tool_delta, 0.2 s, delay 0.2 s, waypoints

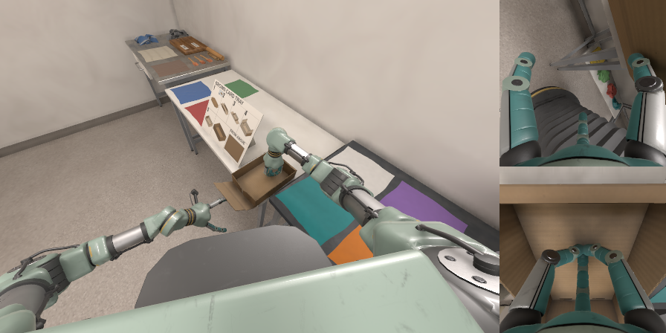R 109 683 487, 0 100 0, 15 0 -99, 0, tips 0 -6 146, 5 4 146, -6 4 146. L -132 699 295, 55 71 44, 55 -70 45, 142, tips 0 80 148, 71 -41 147, -71 -41 147. Base. Head -10 52. Camera 1501, 0 79 61, 100 0 0

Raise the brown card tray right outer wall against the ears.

R501500501499500500540t500527480i467480468m533481469 L500501500500500500499t500505498i499500500m500500500 B500500500 E499500
